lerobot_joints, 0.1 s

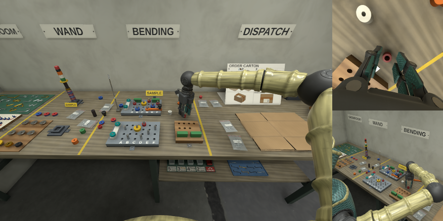R joints 109 26 68 92 -74 -77 24, 797 -32 818, 1 0 -100, 59 -81 0, 37. Torso joints 459. Base. Head 7 37. Camera 137 10 1322, 79 10 -60, 12 -99 0
{"j1.pos": 108.7, "j2.pos": 26.3, "j3.pos": 68.2, "j4.pos": 91.6, "j5.pos": -73.5, "j6.pos": -76.6, "j7.pos": 23.8, "grip.pos": 33, "t1.pos": 459.0, "forward.pos": 0.0, "left.pos": 0.0, "turn_left.pos": 0.0, "pan.pos": 6.9, "tilt.pos": 36.9}

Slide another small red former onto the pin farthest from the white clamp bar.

{"j1.pos": 108.4, "j2.pos": 26.2, "j3.pos": 67.8, "j4.pos": 91.6, "j5.pos": -73.7, "j6.pos": -76.0, "j7.pos": 23.8, "grip.pos": 33, "t1.pos": 459.0, "forward.pos": 0.0, "left.pos": 0.0, "turn_left.pos": 0.0, "pan.pos": 6.9, "tilt.pos": 36.9}
